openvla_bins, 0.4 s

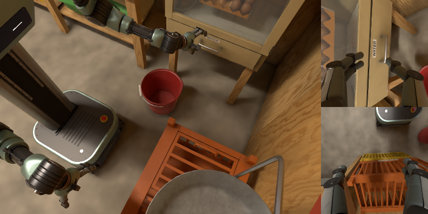R -289 277 800, 2 41 91, 48 -80 36, 126, tips 0 -75 146, 12 74 147, -12 74 147. L 198 -328 1115, 68 -25 69, -26 80 54, 50, tips 0 34 145, 12 -33 147, -12 -33 147. Camera 1587, -2 -41 -91

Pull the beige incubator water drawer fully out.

128 140 156 128 128 128 255 128 128 128 128 128 128 128 128 128 129 141 156 128 128 128 101 128 128 128 128 128 128 128 128 128
